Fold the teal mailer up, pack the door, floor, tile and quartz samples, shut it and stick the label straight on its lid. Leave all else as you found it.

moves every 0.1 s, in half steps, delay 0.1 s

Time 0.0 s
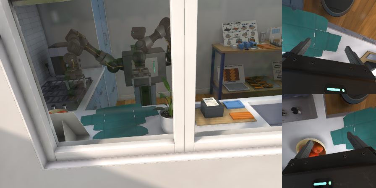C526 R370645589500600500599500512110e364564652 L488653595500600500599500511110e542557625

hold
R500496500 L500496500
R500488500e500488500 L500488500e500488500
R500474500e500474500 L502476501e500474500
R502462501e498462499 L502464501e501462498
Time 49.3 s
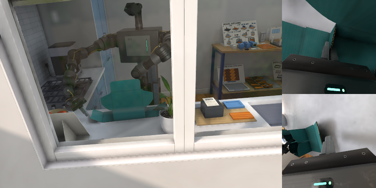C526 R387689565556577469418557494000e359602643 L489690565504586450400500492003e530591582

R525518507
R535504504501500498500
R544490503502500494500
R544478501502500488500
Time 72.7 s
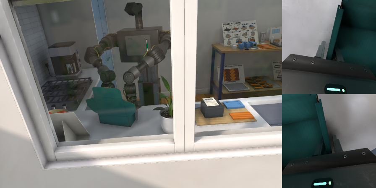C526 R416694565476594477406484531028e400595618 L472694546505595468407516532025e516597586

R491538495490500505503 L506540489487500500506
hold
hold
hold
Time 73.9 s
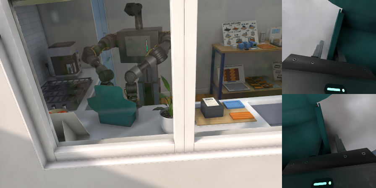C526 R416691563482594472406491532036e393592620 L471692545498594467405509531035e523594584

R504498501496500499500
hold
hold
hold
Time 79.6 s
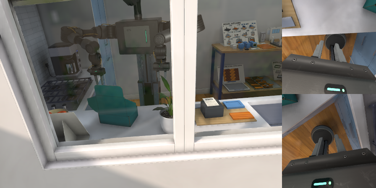C526 R403654624500600499404500528036e353558645 L523643588500600500404500528035e578552581

R494506487 B545500491
B547500490
B542500490
B529500493
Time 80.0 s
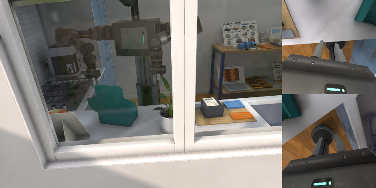C526 R395655607500600500405500531036e346558631 L514645569500600501405500531035e569552561

hold
hold
hold
hold
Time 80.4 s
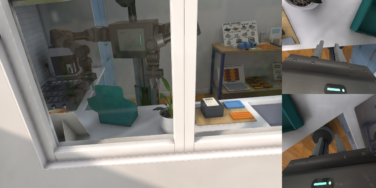C526 R393655604500600500405500531036e345557629 L512644564500600501405500531035e568552558

hold
hold
hold
hold
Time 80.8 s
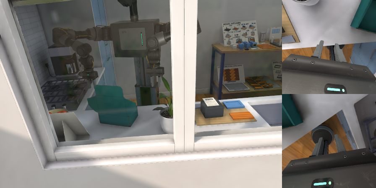C526 R393655605500600500405500532036e345558629 L512644565500600501405500532035e567552558

hold
hold
R503496499497500501505 L506498506500498500540
R506496466490500503500 L523506500500492500540
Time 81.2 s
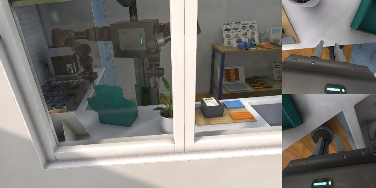C526 R393654605500600500405500532036e345558629 L512644566500600500405500532035e567552558

R513494433481500506500 L551512501500486500540
R527486397469500510500 L588518508500476500540
R535478381461502514500 L618522514500468500540
R534474391462502512500 L634524517500462500531
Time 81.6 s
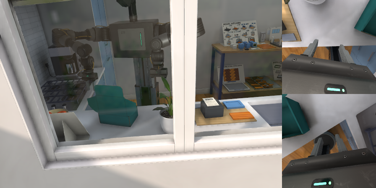C526 R397652586493598480405500532041e353557621 L528647566500600501401500516089e584556564

R527480418471500509500e540492465 L634524517500458500500e628526581
R511490455483500505500e524492481 L629524513500456500500e622528594
R500498483 L626524510500456500500e612530603
L628524509501454498500e605536611
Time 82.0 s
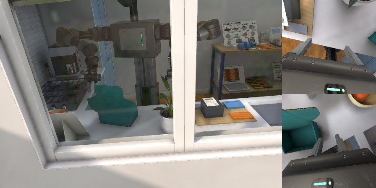C526 R400649575489594468405500532041e358555616 L552652569499600501401499489106e611562583

L630524510499452497500
L635528507499448497500
L636528505498446499500
L633528502500444500500
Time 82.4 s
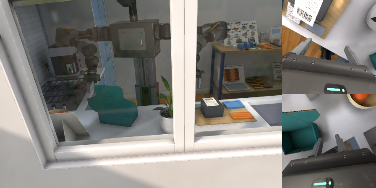C526 R400649575489594467405500532041e358555616 L583658570499600500413499450106e627570606

L629526501501444498500
L630524499499442497500
L630524499499440497500
L634524498499438497500
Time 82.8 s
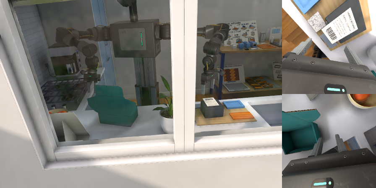C526 R400650575489594467405500532041e358555616 L607663570499600500436500423106e633575622

L634522498499438497500
L632522498499438497500
L624518497499442497500
L601514497499452497500
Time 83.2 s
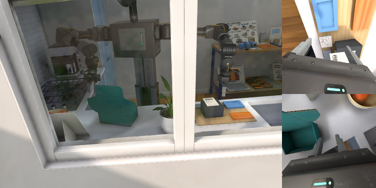C526 R400649575489594467405500532041e358555616 L637668570499600500481500402106e634575626

L573508498499466497500
L537504496498482499500
L513500498
hold
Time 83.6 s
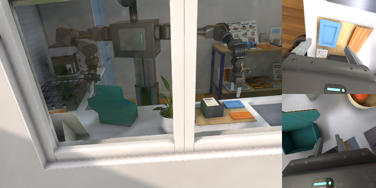C526 R400649575489594467405500532041e358555616 L647670570499600500497500400106e633574624

L498498499501500498500
hold
hold
hold
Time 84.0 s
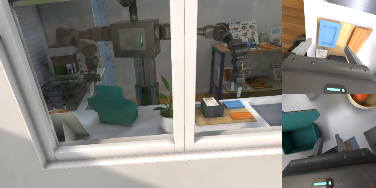C526 R400650575489594467405500532041e358555616 L647669570500600500497500400106e633574624

hold
R498500499 L499500497
L497500497
hold
hold
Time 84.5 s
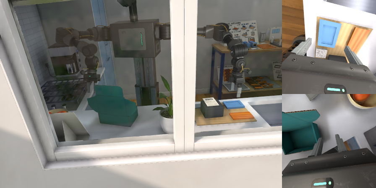C526 R400650574489594467405500532041e358555616 L647670570500600500497500400106e633574623

hold
L499520502500498500500
L501544504500496500500
L501566504500494500500
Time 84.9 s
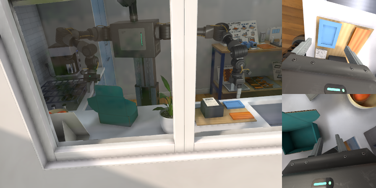C526 R400649575489594467405500532041e358555616 L647674570500600500498500400106e633574621

L501576503
L499572502
L499562502
L499548502
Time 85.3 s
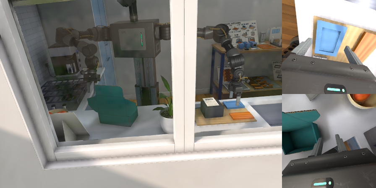C526 R400650574489594467405500532041e358555616 L647689570500600500500500400106e630576612

L499536502
L499520502
hold
hold
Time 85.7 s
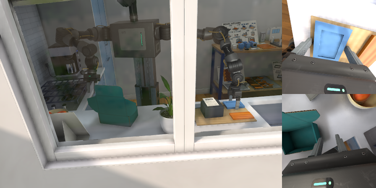C526 R400650574489594467405500532041e358555616 L647694571500600500500500400106e628577609

L498498499500500500460
L498500499500500500460
L500500500500500500460
hold
L500498500500500500460
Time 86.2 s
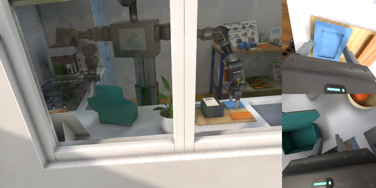C526 R400650574489594467405500532041e358555616 L647694571500600500500500400090e628577609

L500498500500500500490
L500500500500500500490
L500500500500500500490
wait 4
L500470500
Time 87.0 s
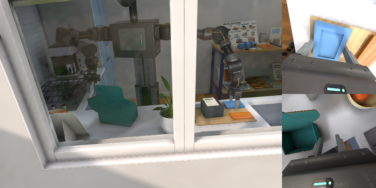C526 R400650575489594467405500532041e358555616 L647694571500600500500500400089e628577609

L498438499
L497404503
Re499500502 L487388506e523480567
L454406511501500503500
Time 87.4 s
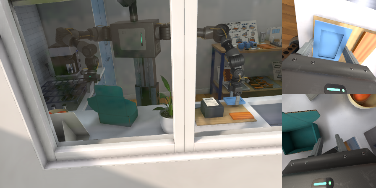C526 R400650574489594467405500532041e358556616 L647680570500600499500499400089e633574621

L414436516504502501500
L380464515
L362478518503504503500
L355486521502504505500
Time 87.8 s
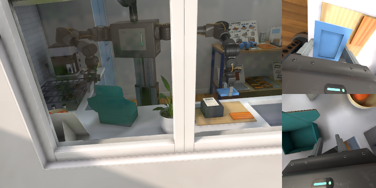C526 R400649575489594467405500532041e358555616 L628668574500600500499500400089e634572627

L352488522502504505500
L353490521503504503500
L354492519503506503500
L353492514503506503500
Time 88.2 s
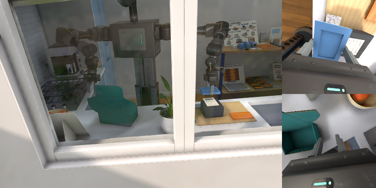C526 R400649575489594467405500532041e358555616 L599665578498600502496501400089e632572619

L349494513503504503500
Re500498500 L352496512503504503500e444502376
L351496509503506503500e425498364
L354494504501506503500e403494358
